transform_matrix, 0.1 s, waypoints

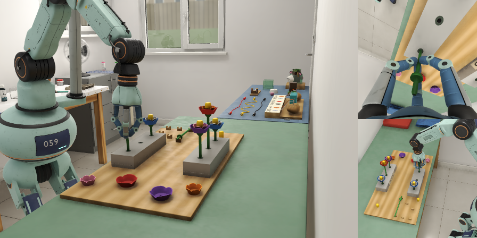R 510 15 113, -5 -9 -100, 94 33 -7, 5, tips 0 -8 146, 11 7 145, -8 5 146. Base. Camera 1316 -598 406, -67 70 -25, 73 68 -3
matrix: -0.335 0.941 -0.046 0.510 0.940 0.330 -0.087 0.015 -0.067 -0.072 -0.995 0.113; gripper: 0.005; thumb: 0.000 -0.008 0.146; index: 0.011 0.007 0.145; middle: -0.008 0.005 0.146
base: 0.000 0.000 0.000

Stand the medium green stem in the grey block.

matrix: -0.342 0.939 -0.031 0.510 0.937 0.338 -0.090 0.015 -0.074 -0.060 -0.995 0.096; gripper: 0.000; thumb: 0.000 -0.007 0.146; index: 0.009 0.005 0.144; middle: -0.005 0.005 0.145
